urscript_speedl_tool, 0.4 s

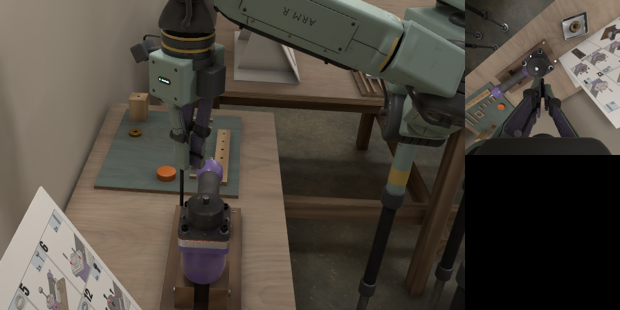R -37 393 637, 0 100 0, -58 0 -81, 4. Camera 666, 3 52 85, 100 -6 0

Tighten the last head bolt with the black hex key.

speedl(in_tool([0.038, 0.033, -0.001, 0.00, 0.00, -2.07]), a=5)
rq_move(255)
